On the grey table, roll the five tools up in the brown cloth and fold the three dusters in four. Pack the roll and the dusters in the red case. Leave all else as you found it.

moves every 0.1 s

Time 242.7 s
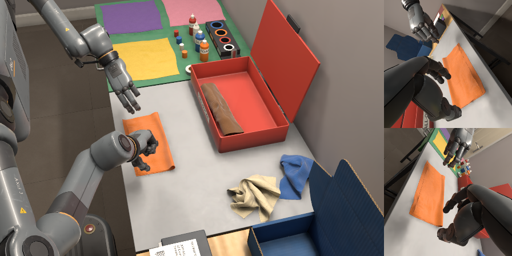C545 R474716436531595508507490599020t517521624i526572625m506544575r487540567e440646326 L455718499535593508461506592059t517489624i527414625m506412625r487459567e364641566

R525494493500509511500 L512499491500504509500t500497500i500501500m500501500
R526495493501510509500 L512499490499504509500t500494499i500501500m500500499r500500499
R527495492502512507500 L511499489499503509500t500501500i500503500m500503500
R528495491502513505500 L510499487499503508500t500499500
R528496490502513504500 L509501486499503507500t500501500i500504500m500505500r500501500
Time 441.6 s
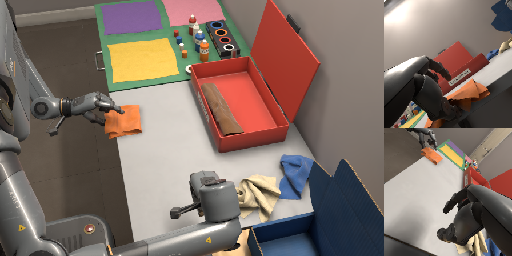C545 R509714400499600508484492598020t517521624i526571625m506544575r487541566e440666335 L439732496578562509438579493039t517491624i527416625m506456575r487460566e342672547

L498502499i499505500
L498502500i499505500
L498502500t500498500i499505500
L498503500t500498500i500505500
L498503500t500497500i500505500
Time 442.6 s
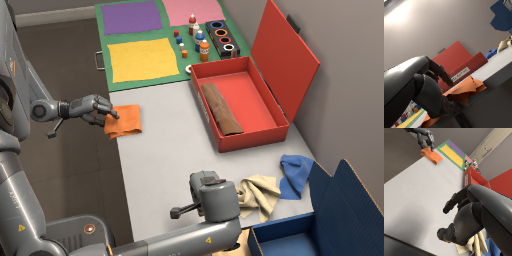C545 R509714400499600508484492598020t517521624i526571625m506544575r487541566e440666335 L437734495578562509439579493021t517481624i525432625m506456575r487460566e341672546

L498502500t500495500i500505500
L498502500t500495500i500505500
L498503500t500495500i500505500
L498503500t500495500i500505500
L498502500t500495500i500505500
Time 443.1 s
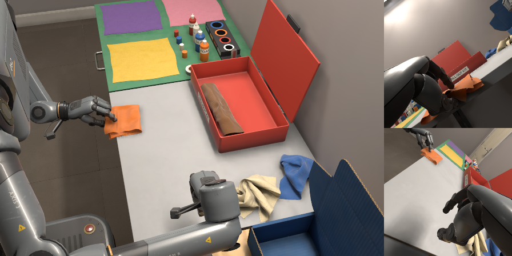C545 R509714400499600508484492598020t517521624i526571625m506544575r487541566e440666335 L436736495578562509439579493010t517474624i525440625m506456575r487460566e341673546

L498502500t500495500i500505500
L498502500t500494500i500505500
L498502500t500494500i500506500
L498502500t500494500i500506500
L498502500t500494499i499507498
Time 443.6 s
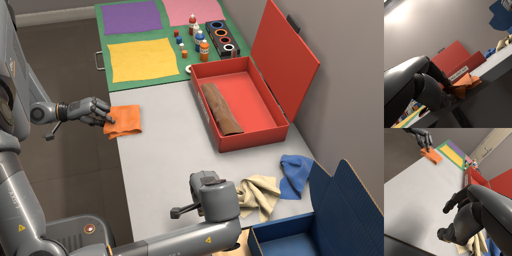C545 R509714400499600508484492598020t517521624i526571625m506544575r487541566e440666335 L435737495578562509439579493000t517467624i524446626m506456575r487460566e341673546

L499502500t500493499
Lt501494498i500506498
Lt501489497i499510496m500500499r500500499
Lt502484495i499514494m500500497r500500497
Lt502483495i499515494
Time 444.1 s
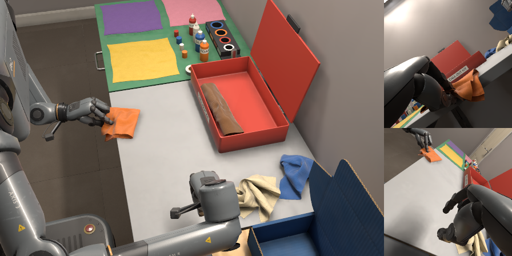C545 R509714400499600508484492598020t517521624i526571625m506544575r487541566e440666335 L435737495578562509439579493000t515468624i524452624m506456573r487460565e341673545

Lm500500497r500500497
Lt503483495m500500497r500500497
Lm500500497r500500497
Lt503483495m500500497r500500497
L500500500m500500497r500500497
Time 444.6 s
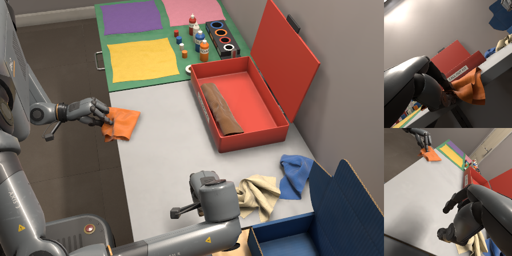C545 R509714400499600508484492598020t517521624i526571625m506544575r487541566e440666335 L435737495578562509438579493000t515467624i524452624m506456569r487460560e341673545

Lm500500497
Lm500500497r500499498
Lm500500497
L501497500m500499498r500499499
L501492500r500499499
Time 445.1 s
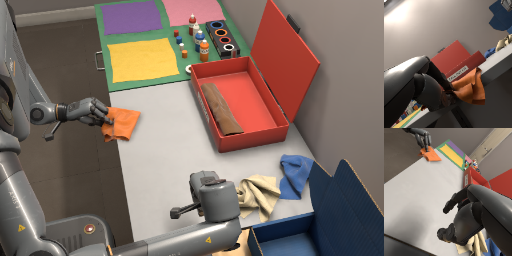C545 R509714400499600508484492598020t517521624i526571625m506544575r487541566e440666335 L435737495578562509438579493000t514467624i524452624m506456564r487459557e341673546

L502485501r500499499
L504479501r500499499
L507474501500499501500
L509471502500498502500
L511470502500498502500
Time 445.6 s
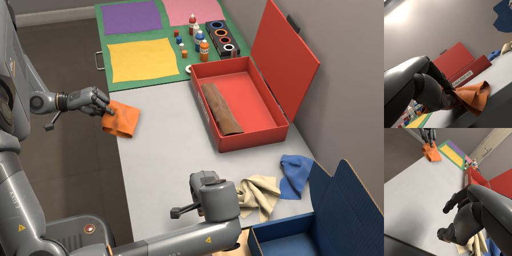C545 R509714400499600508484492598020t517521624i526571625m506544575r487541566e440666335 L438725496577564510437577492000t514467624i524452624m506455564r486457556e339667549

L513471503500498501500
L513472503500498501500
L514472504500498501500
L515472505500499501500e505492507
L516473505500499501500e506494507
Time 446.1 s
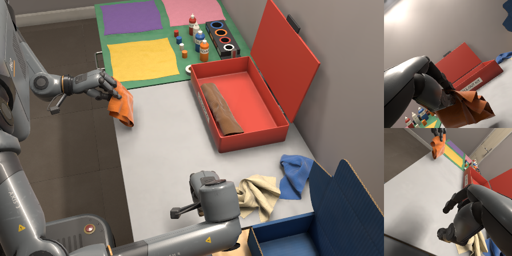C545 R509714400499600508484492598020t517521624i526571625m506544575r487541566e440666335 L445709498574566512435575490000t514467624i524452624m506455564r486457556e340663552

L515477505500498501500e505497504
L513481504
L510486503500499500500
L506492502
L502496501
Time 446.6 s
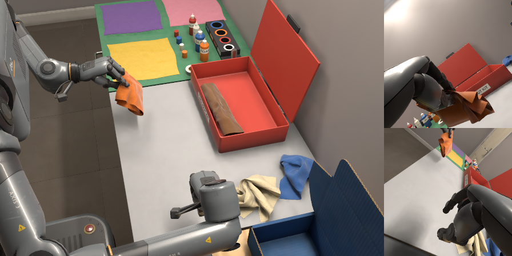C545 R509714400499600508484492598020t517521624i526571625m506544575r487541566e440666335 L452700500573567513434574488000t514467624i524452624m506455564r486457556e342662554

L500499500500500500500
L500500500
hold
hold
hold
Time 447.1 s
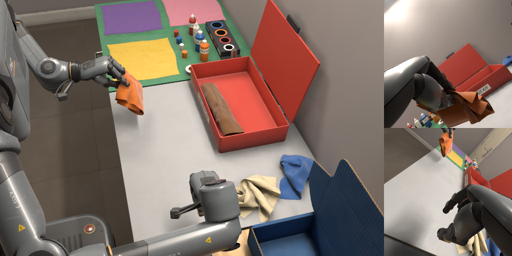C545 R509714400499600508484492598020t517521624i526571625m506544575r487541566e440666335 L452700500573567513434574488000t514467624i524452624m506455564r486457556e342662554

hold
hold
hold
hold
hold
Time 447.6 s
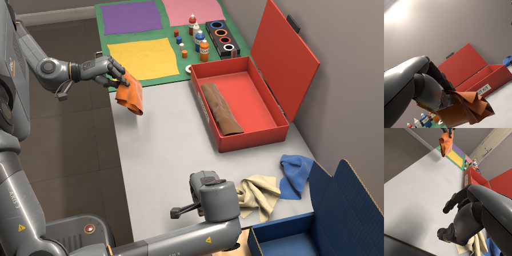C545 R509714400499600508484492598020t517521624i526571625m506544575r487541566e440666335 L452700500573567513434574488000t514467624i524452624m506455564r486457556e342662554

hold
hold
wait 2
L504498502
L510495505
L519491510
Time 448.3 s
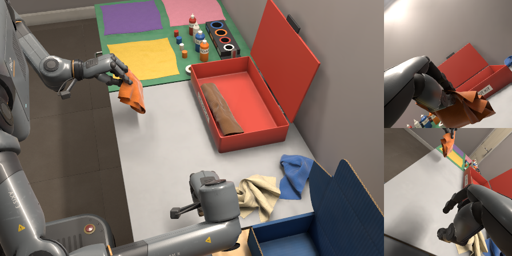C545 R509713400499600508484492598020t517521624i526571625m506544575r487541566e440666335 L455698502573567513434574488000t514467624i524452624m506455564r486457556e343662554

L527488514500501500500
L534486517500502500500
L538485520e522498509
L540486521500501500500e524499509
L542489520e525503507
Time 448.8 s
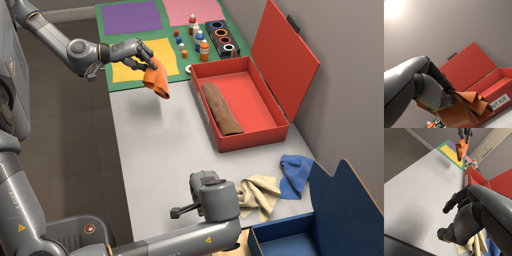C545 R509714400499600508484492598020t517521624i526571625m506544575r487541566e440666334 L475691512573567511434574489000t514467624i524452624m506455564r486457556e353661558

L543493520500501500500
L543496520
L543497520500501500500
L543498520500502500500e529506500
L543499519e530505500
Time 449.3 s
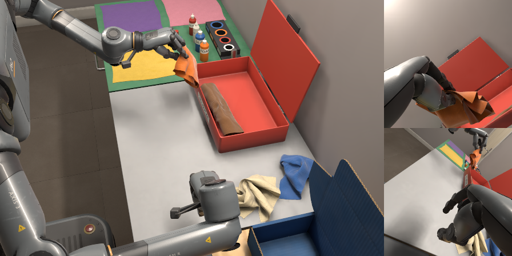C545 R509714400499600508484492598020t517521624i526571625m506544575r487541566e440666334 L499689524573567509433574491000t514467624i524452624m506455564r486457556e368665559

L543500519e531506497
L544500519501501500500e532506495
L544501518e532506494
L544502517500501500500e534507491
L544503517e534508488
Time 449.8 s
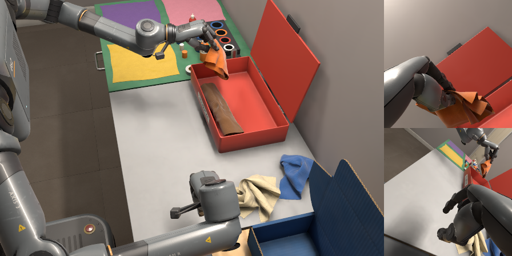C545 R509713400499600508484492598020t517521624i526571625m506544575r487541566e440666334 L524689534574567509433574492000t514467624i524452624m506455564r486457556e386669556

L543509516e534511484
L540516514500500501500e533515478
L533522511e528520473
L526525507500500501500e522525466
L520524504e518533454
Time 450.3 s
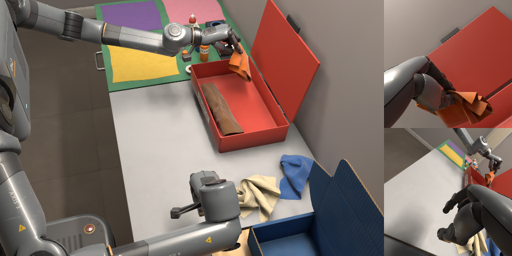C545 R509713400499600508484492598020t517521624i526571625m506544575r487541566e440666334 L543698541573568508433573492000t514467624i524452624m506455564r486457556e403678543

L511523502500500502500e514538441
L504524502500500503500
L502522503
L502517502500499501500
L502514501
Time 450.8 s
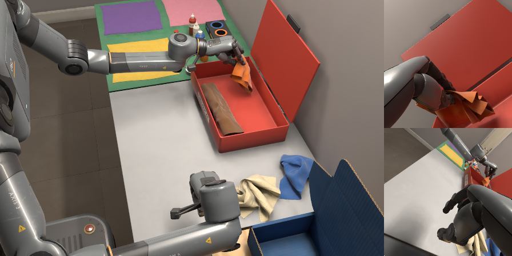C545 R509714400499600508484492598020t517521624i526571625m506544575r487541566e440666334 L545710541570571508430571492000t514467624i524452624m506455564r486457556e410691518

L501509502
L500505501
hold
hold
L500500500
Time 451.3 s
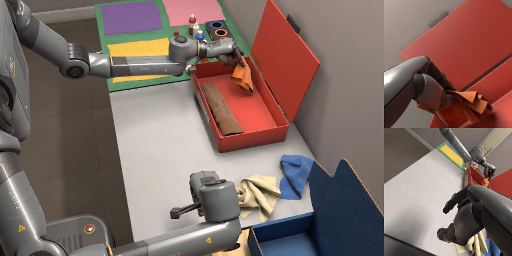C545 R509714400499600508484492598020t517521624i526571625m506544575r487541566e440666334 L546712542570571508430571492000t514467624i524452624m506455564r486457556e411691514

hold
hold
hold
hold
hold
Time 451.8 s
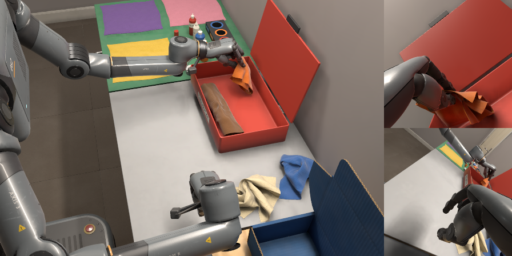C545 R509714400499600508484492598020t517521624i526571625m506544575r487541566e440666334 L546712542570571508430571492000t514467624i524452624m506455564r486457556e412691514

hold
hold
L499501500500501501500
L499503499500501503500
L498505498500500505500
L496508499499500506500
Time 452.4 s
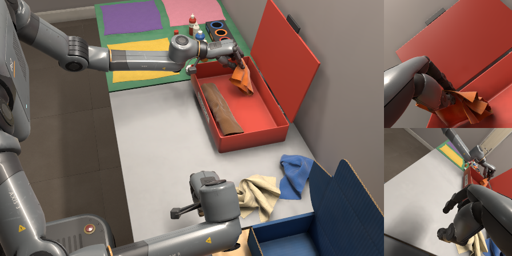C545 R509714400499600508484492598020t517521624i526571625m506544575r487541566e440666334 L545714541566574508426567492000t514467624i524452624m506455564r486457556e410689521

L495509499499500505500
L495509500499500505500
L496508499499500505500e498495509
L496507499499500506500e499507491
L494511499499500508500e499510485
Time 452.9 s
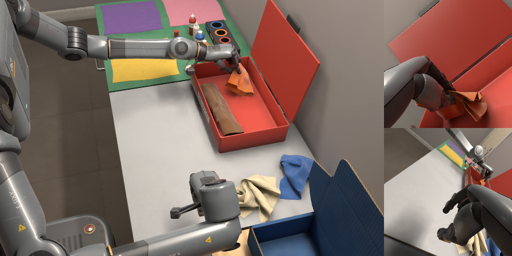C545 R509714400499600508484492598020t517521624i526571625m506544575r487541566e440666334 L542719541559581507420559491000t514467624i524452624m506455564r486457556e408686530

L493512499499500509500
L494511499499500509500
L494511499499500509500
L493509498499500509500
L493509498499500510500
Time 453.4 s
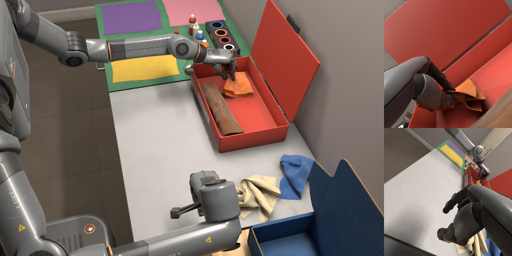C545 R509714400499600508484492598020t517521624i526571625m506544575r487541566e440666334 L538725540544590505411545490000t514467624i524452624m506455564r486457556e408688526

L494509499499500510500
L494509498499500509500
L494509498499500509500
L494509499499500509500
L494508499500500508500
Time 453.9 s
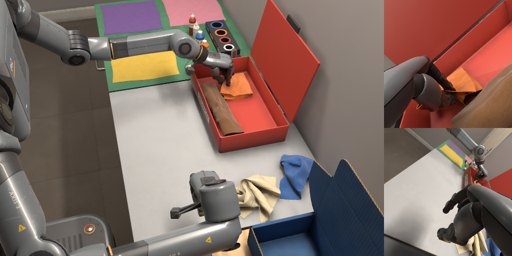C545 R509714400499600508484492598020t517521624i526571625m506544575r487541566e440666334 L534731539528596503405528489000t514467624i524452624m506455564r486457556e410687526

L495506499500500507500
L497504499500500505500
L498503500
L499502500500500501500
hold
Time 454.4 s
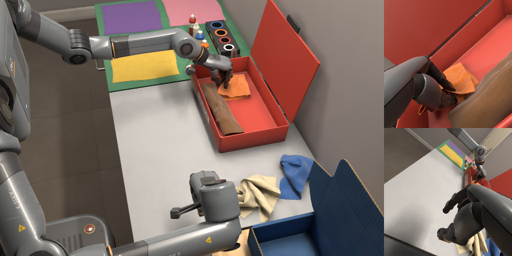C545 R509714400499600508484492598020t517521624i526571625m506544575r487541566e440666334 L533733538522597503403522489000t514467624i524452624m506455564r486457556e411686526

hold
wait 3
L502500500
L504501501
L507501502500500499500
L509501502
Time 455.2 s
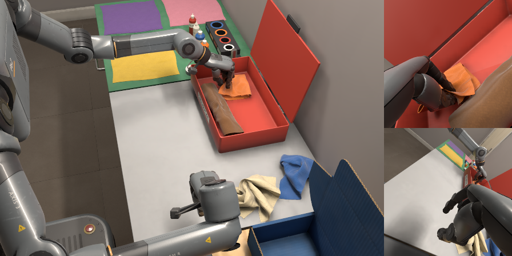C545 R509714400499600508484492598020t517521624i526571625m506544575r487541566e440666334 L535733539523597503403523489000t514467624i524452624m506455564r486457556e413685526

L508501502500500499500
L505501502
L503500501
L501501500
hold
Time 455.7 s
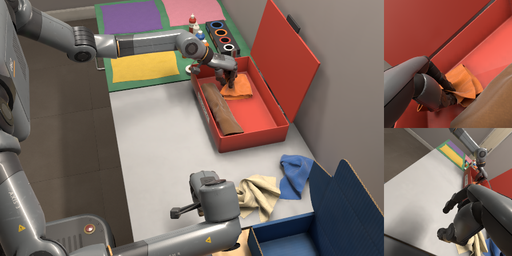C545 R509714400499600508484492598020t517521624i526571625m506544575r487541566e440666334 L537733540523597503403524489000t514467624i524452624m506455564r486457556e416683525

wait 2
L501500500t504489497i500504498m500501502r500501502
Lt503501499i501489501m500500506r500501505
Lt503509499i502480502m500501510r500502509
L500499500t502511499i502478500m500501508r500501508
L499497500t501509500m500500505
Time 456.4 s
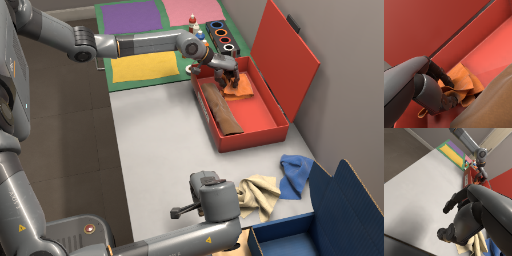C545 R509714400499600508484492598020t517521624i526571625m506544575r487541566e440666334 L537733540523597503403524489012t517474623i525435625m506456573r487460565e416683525

L498496500t500504500i500494499r500500502
L497495499i500499500
L495493499500500499500i500501500
L493492499500500498500
L492489498500500497500
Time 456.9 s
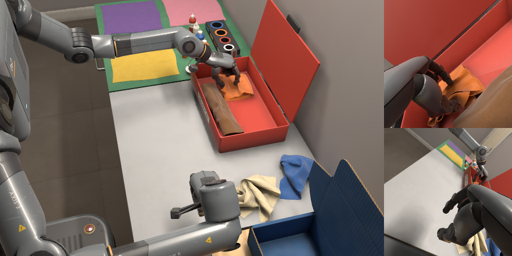C545 R509714400499600508484492598020t517521624i526571625m506544575r487541566e440666334 L535730539525597503404525489019t517478623i526430625m506456575r487460567e413685526

L491487498500500496500
L489484498501500494500
L489481498501500493500
L490477497500501493500e484512492
L490473497500501494500e488514483
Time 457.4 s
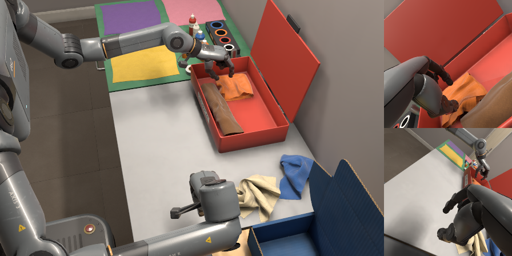C545 R509714400499600508484492598020t517521624i526571625m506544575r487541566e440666334 L530720538536593504407536490019t517478623i526430625m506456575r487460567e403691525

L489472497501500494500e489513482
L490471497501500493500
L491474497500500494500
L493478497500500496500
L495484498500500497500
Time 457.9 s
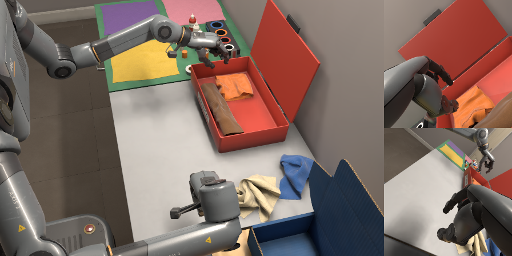C545 R509713400499600508484492598020t517521624i526571625m506544575r487541566e440666334 L525705536546589505412546490019t517478623i526430625m506456575r487460567e398696520

L497490500500500498500
L499495500
L500498500500500499500
hold
hold
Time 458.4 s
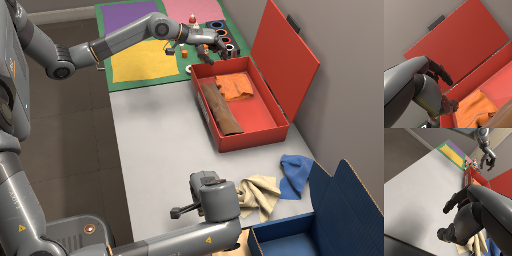C545 R509714400499600508484492598020t517521624i526571625m506544575r487541566e440666334 L525702536548588505413548490019t517478623i526430625m506456575r487460567e397696519

R501500501500501500500i500498500 L498500499500501501500
R503500503500503500500t500502500 L496500499501503501500e499501498
R505500506499506500500 L492500498501507502500e498501497
R508500509499508500500 L489500496500510503500e496500503
R511499511499510500500 L486501495500512504500
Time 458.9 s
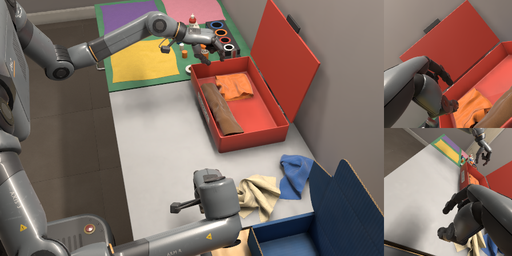C545 R511714402499600507492493599017t517523624i526569625m506544575r487541566e441666335 L521702534546589501411546499019t517478623i526430625m506456575r487460567e396696519

R513500512499512500500 L484502495501513505500
R514500513499512500500 L483501494501514505500
R515500513499512500500 L483501493501514505500
R515500512499513499500 L483502493500514505500
R515500512498513499500 L483503492500514505500
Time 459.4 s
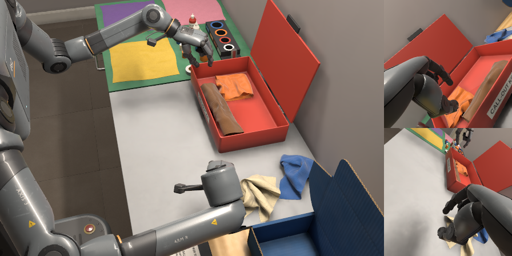C545 R519714409500600505516495599017t517523624i526569625m506544575r487541566e445667338 L512703530536593492410537523019t517478623i526430625m506456575r487460567e392695526

R516501513498512500500 L483503492501514505500e495494514
R518501513499512500500 L483503493501514505500e496493515
R521502514499512500500 L483504492501513505500
R523502515499512500500 L483504491502513505500
R525503515499512500500 L483504490504513506500
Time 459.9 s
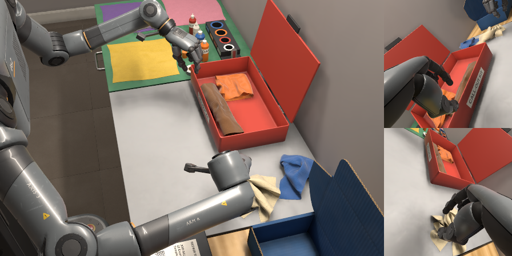C545 R530715417500600502538498592017t517523624i526569625m506544575r487541566e452667344 L502705526525596487416528547019t517478623i526430625m506456575r487460567e390692532

R526504515499513500500 L482505489504513506500
R525505515499513500500 L482507489504514505500
R523506514499512500500 L482509488504514505500
R519508512499512500500 L482509488504513505500
R514509509499512500500 L483509487504513506500
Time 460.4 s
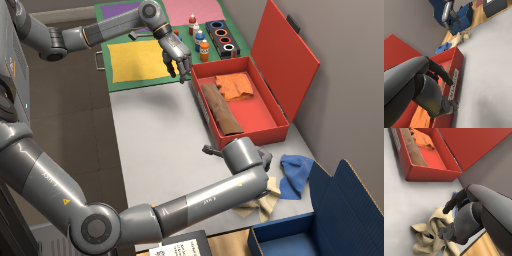C545 R543718425499600499559501581017t517523624i526569625m506544575r487541566e460667354 L491710519512599491429515569019t517478623i526430625m506456575r487460567e389690535

R508511506500508500500 L484508488504511505500
R504514503500503499500 L486507489503510504500
R502512502500501499500 L490505492502507503500
R501509501 L494503496501504502500
L497502498
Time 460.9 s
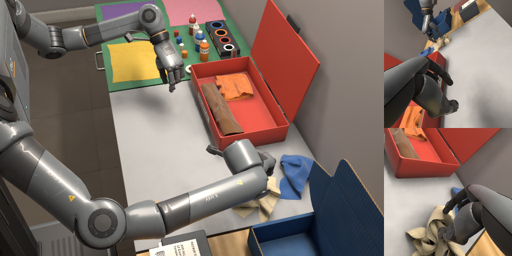C545 R546724427500600499565501576017t517523624i526569625m506544575r487541566e461669357 L485713514504600495440507580019t517478623i526430625m506456575r487460567e388689537

hold
R500500499
hold
hold
R500502500
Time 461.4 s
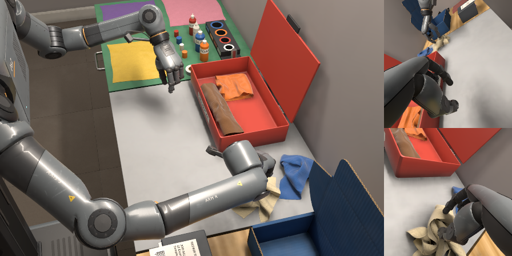C545 R546725427500600499565501576017t517523624i526569625m506544575r487541566e461669357 L485713514504600494441507580019t517478623i526430625m506456575r487460567e388689537

R500505500
R500509500
R500513499
R500515499
R500515499
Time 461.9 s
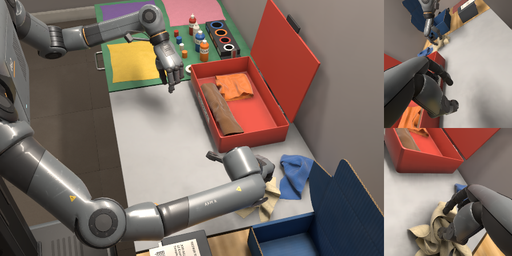C545 R546731426500600499565501576017t517523624i526569625m506544575r487541566e460671359 L485713514504600494441507580019t517478623i526430625m506456575r487460567e388689537

R500511500
R500507500
hold
hold
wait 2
R500501499
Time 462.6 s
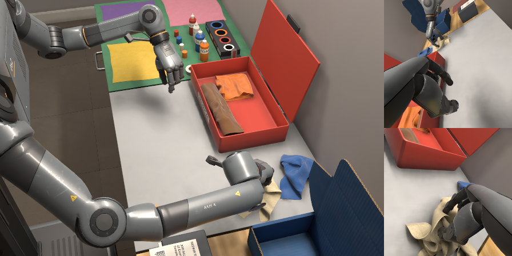C545 R546734426500600499565501576017t517523624i526569625m506544575r487541566e460672360 L485713514504600494441507580019t517478623i526430625m506456575r487460567e388689537

hold
R499501500
hold
R500501500
hold
R500501500
R500501500i500500499
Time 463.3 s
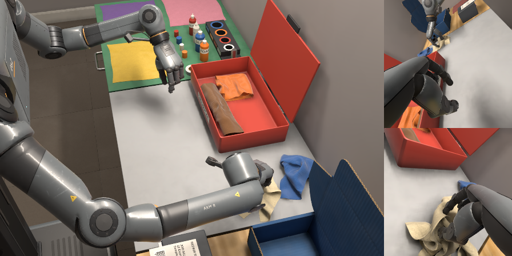C545 R546735426500600499565501576017t517523624i525569625m506544575r487541566e460672360 L485713514504600494441507580019t517478623i526430625m506456575r487460567e388689537

R500501500
R500501500
R500501500
R500501500
R500501500
hold
Ri500500501
hold
R498501500t499501500
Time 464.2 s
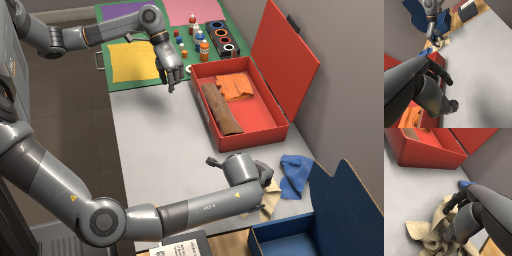C545 R546735426500600499565501576017t517523624i525569625m506544575r487541566e460672360 L485713514504600494441507580019t517478623i526430625m506456575r487460567e388689537

R495501500500499500500
R490501500500497500500i500501500
R484501501500496500500
R478501501500495500500t500499500
R474501502500494500500t501499500
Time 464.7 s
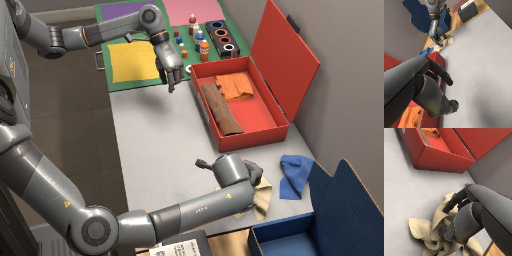C545 R537735427500600499560501580016t516525623i526570625m506544575r487541566e456673356 L485713514504600494441507580019t517478623i526430625m506456575r487460567e388689537

R472501503500493501500
R472501505500492501500t501499500
R472501506500492500500
R472501507500493500500t501499500i500500499
R473501509500493501500
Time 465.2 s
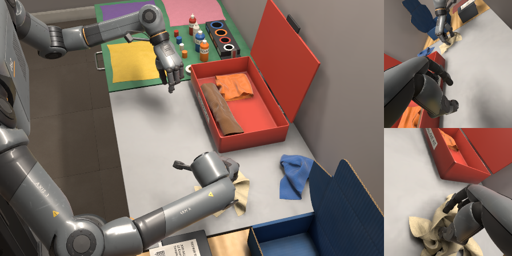C545 R522736430500600499548501588016t517524623i526569625m506544575r487541566e450674349 L485713514504600494441507580019t517478623i526430625m506456575r487460567e388689537

R473502510500492501500t501499501
R474501511500492500500
R474501512500492500500t501504500i500496500m500500499r500500499
R475502514500493501500t501509498i500492499m500500497r500500497
R476502515500493501500t501509498
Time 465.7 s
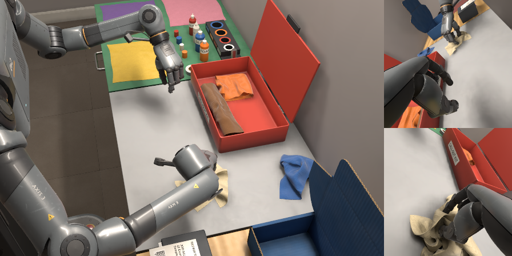C545 R507736436500600499535501594009t517529623i525564624m506544573r487541565e447674347 L485713514504600494441507580019t517478623i526430625m506456575r487460567e388689537

R477501517500493500500t500505499m500500497r500500497
R478501518500494500500t500501500i500500501m500500497r500500497
R478501518500494500500t500499501i500501501m500500497r500500497
R478501519500494500500
R479501520500494501500m500499500r500500501
